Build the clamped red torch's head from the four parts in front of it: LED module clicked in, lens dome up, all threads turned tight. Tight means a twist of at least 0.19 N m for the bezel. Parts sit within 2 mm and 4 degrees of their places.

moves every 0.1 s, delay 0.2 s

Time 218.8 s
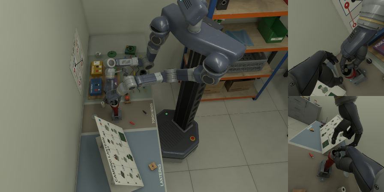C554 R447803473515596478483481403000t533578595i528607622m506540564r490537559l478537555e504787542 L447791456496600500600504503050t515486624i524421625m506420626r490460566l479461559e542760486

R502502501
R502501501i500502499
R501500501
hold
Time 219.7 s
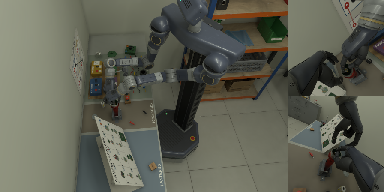C554 R447804474515596478483481403000t533578595i529612620m506540564r490537559l478537555e504787542 L447791456496600500600504503050t515486624i524421625m506420626r490460566l479461559e542760486

R501501501i499496502
hold
hold
R501500501
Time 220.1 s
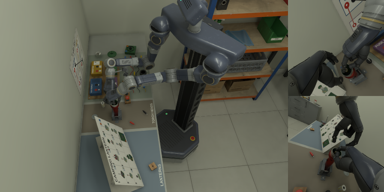C554 R447804474515596478483480403000t533578595i530613620m506540564r490537559l478537555e505787542 L447791456496600500600504503050t515486624i524421625m506420626r490460566l479461559e542760486

R501500502i499495502
hold
Ri498494502
hold
Ri498493502
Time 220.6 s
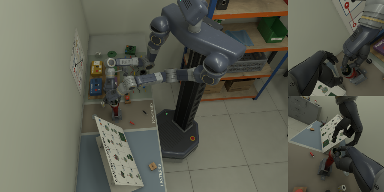C554 R447804474515596478483480403000t533578595i529613620m506540564r490537559l478537555e505787542 L447791456496600500600504503050t515486624i524421625m506420626r490460566l479461559e542760486

Ri498491503
R501501501i498490503
hold
Ri498490503
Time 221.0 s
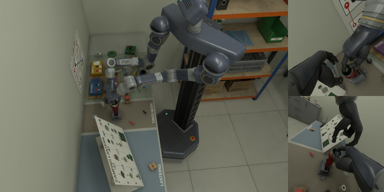C554 R447804474515596477483480403000t533578595i529612620m506540564r490537559l478537555e505787542 L447791456496600500600504503050t515486624i524421625m506420626r490460566l479461559e542760486

hold
R501500500
R501498499i498490504
R501497499i498490504
R502496499e495498504
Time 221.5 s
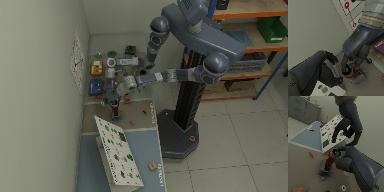C554 R447803474515596477483480403000t533578595i529609621m506540564r490537559l478537555e504787542 L447791456496600500600504503050t515486624i524421625m506420626r490460566l479461559e542760486

R502492500i499493502
R502490504i500494501
R502490513i500496501
R502492521i501507498
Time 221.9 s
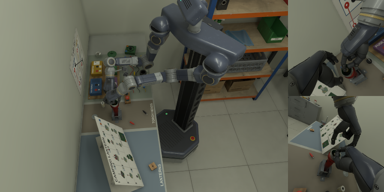C554 R447800475515596478483481403000t533578595i527600624m506540564r490537559l478537555e503787544 L447791456496600500600504503050t515486624i524421625m506420626r490460566l479461559e542761486

R503493524i501509497
R503494524i501508497
R502495519
R502496513
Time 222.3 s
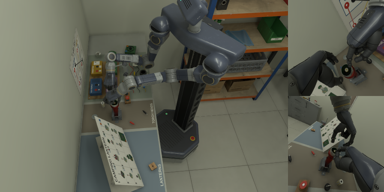C554 R447797486515596478483481403000t533578595i528609621m506540564r490537559l478537555e505787545 L447790456496600500600504503050t515486624i524421625m506420626r490460566l479461559e542760486

R502498507
hold
hold
R500502493
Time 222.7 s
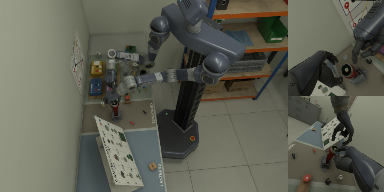C554 R447797488515596478483481403000t533578595i529609621m506540564r490537559l478537555e506787545 L447791456496600500600504503050t515486624i524421625m506420626r490460566l479461559e542761486

R500505487
R500507483
R500508482
R501508488
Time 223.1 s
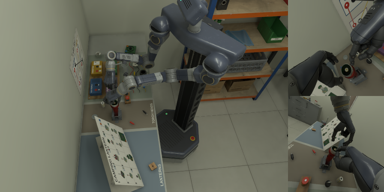C554 R447799482516596479483481403000t533578595i529609621m506540564r490537559l478537555e505787544 L447791456496600500600504503050t515486624i524421625m506420626r490460566l479461559e542761486

R501507495
R501506498
R501505499
R502503500
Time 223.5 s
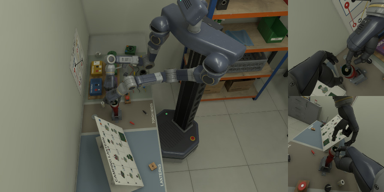C554 R447802480516596478483481403000t533578595i529609621m506540564r490537559l478537555e505787543 L447791456496600500600504503050t515486624i524421625m506420626r490460566l479461559e542761486

hold
hold
R501499500
hold
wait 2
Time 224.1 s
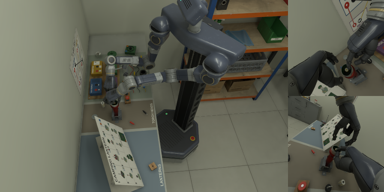C554 R447803480515596478483481403000t533578595i529610621m506540564r490537559l478537555e506788543 L447791456496600500600504503050t515486624i524421625m506420626r490460566l479461559e542761486

hold
R501499499
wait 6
R502499499
hold
hold
hold
